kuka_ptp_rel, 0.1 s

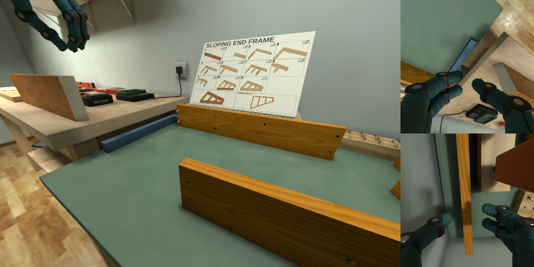R joints 93 95 -96 48 -65 83 91, 420 -697 175, 1 0 -100, 49 87 1, 42, tips 0 -30 146, 12 29 147, -12 29 146. L joints 114 82 -80 107 -85 82 141, 522 271 287, 33 1 -94, 0 100 1, 12, tips 0 15 146, 12 -14 146, -12 -14 147. Torso joints 455. Base. Head 0 25. Camera 198 0 232, 91 0 -42, 0 -100 0

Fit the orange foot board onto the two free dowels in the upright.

R: PTP_REL {A1 -1.74, A2 -0.06, A3 -0.21, A4 0.92, A5 0.89, A6 -1.97, A7 0.15}
L: PTP_REL {A1 -0.02, A2 -0.02, A3 -0.01, A4 -0.06, A5 0.00, A6 -0.02, A7 -0.05}
L: GRIP(12.4)
